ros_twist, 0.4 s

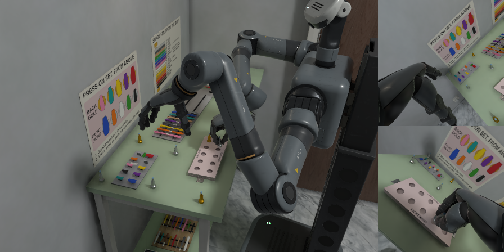R 352 135 62, 3 2 -100, 96 29 3, 1, tips 17 37 123, 24 57 125, 6 51 124, -14 42 57. L 382 471 315, 0 0 -100, -100 0 0, 96, tips 17 13 122, 29 -106 123, 6 -107 125, -18 -107 121. Base. Camera -5 1107 790, 38 -75 -54, -89 -45 0

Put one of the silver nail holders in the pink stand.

right_twist: {linear: {x: 0.000, y: -0.001, z: -0.004}, angular: {x: 0.00, y: 0.00, z: 0.00}}
right_gripper: {position: 0.000}
right_thumb: {thumb_x: 0.000, thumb_y: 0.000, thumb_z: 0.000}
right_index: {index_x: 0.000, index_y: 0.000, index_z: 0.000}
right_middle: {middle_x: 0.000, middle_y: 0.000, middle_z: 0.000}
right_ring: {ring_x: 0.000, ring_y: 0.000, ring_z: 0.000}
left_twist: {linear: {x: 0.000, y: 0.000, z: 0.000}, angular: {x: 0.00, y: 0.00, z: 0.00}}
left_gripper: {position: 0.096}
left_thumb: {thumb_x: 0.000, thumb_y: 0.000, thumb_z: 0.000}
left_index: {index_x: 0.000, index_y: 0.000, index_z: 0.000}
left_middle: {middle_x: 0.000, middle_y: 0.000, middle_z: 0.000}
left_ring: {ring_x: 0.000, ring_y: 0.000, ring_z: 0.000}
cmd_vel: {linear: {x: 0.000, y: 0.000}, angular: {z: 0.000}}
